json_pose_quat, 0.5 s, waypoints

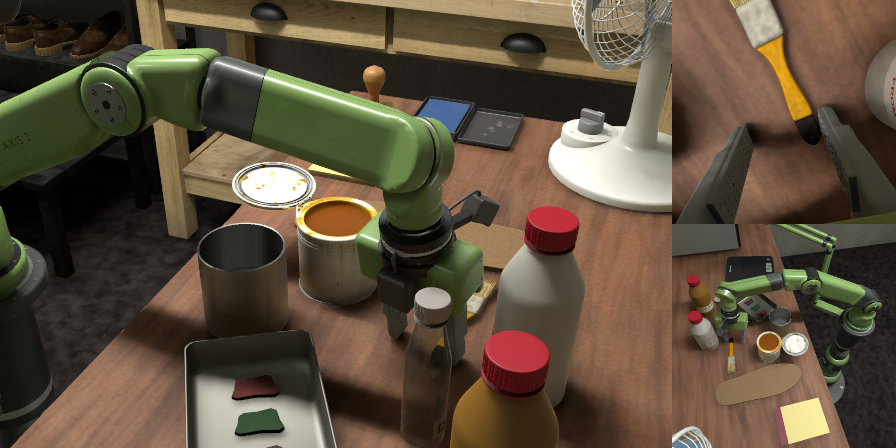R 401 -413 10, 19 9 -98, 43 -90 0, 57. Camera 54 -913 533, 37 76 -54, 90 -44 0
{"arm": {"position": [0.401, -0.413, 0.010], "rotation": [0.022, -0.970, -0.220, -0.103], "gripper": 0.057}}

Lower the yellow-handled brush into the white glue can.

{"arm": {"position": [0.402, -0.412, 0.001], "gripper": 0.024}}
